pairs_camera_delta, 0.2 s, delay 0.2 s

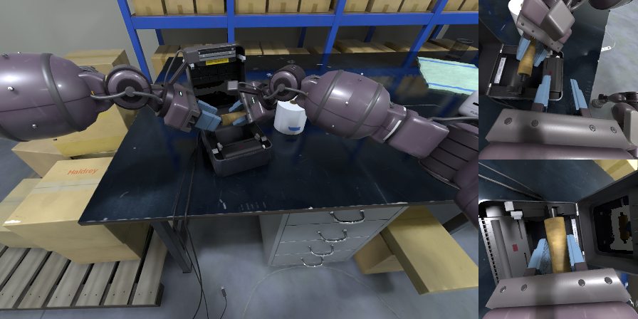R -3 -127 573, -67 29 68, -28 -95 13, 31. L -66 -97 461, 78 21 60, 30 71 -64, 28. Camera 453, 0 -70 -71

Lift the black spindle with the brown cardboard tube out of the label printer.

R: position x=+51 y=+21 z=-49 rotation rx=+3.7 ry=+0.4 rz=+2.7 grip=-3 | L: position x=+32 y=+1 z=+18 rotation rx=+0.0 ry=+0.0 rz=+0.7
